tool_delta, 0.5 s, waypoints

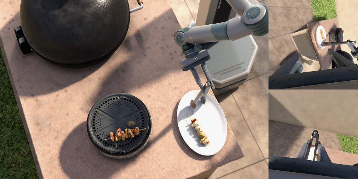R 245 1726 637, 41 44 -80, -89 0 -46, 34. L 716 1767 671, -70 71 -11, -70 -71 -11, 128. Camera 2080, -5 94 35, 100 5 0

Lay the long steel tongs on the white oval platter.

R525495671500476500499 L500498499500500500500
